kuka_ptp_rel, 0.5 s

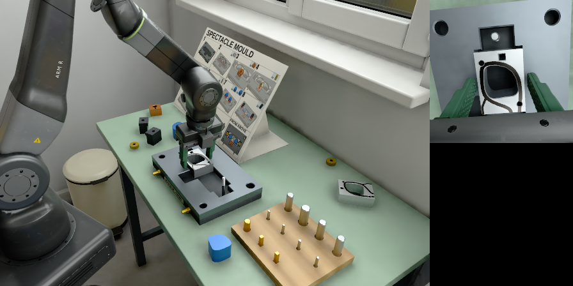R joints 19 35 101 15 44 -95, 447 -155 43, 7 16 -98, 91 -41 0, 67. Torso joints 355. Camera -166 -630 611, 69 47 -56, 56 -83 0

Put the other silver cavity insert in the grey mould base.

PTP_REL {A1 0.41, A2 -3.17, A3 -1.36, A4 -1.65, A5 4.50, A6 3.04}
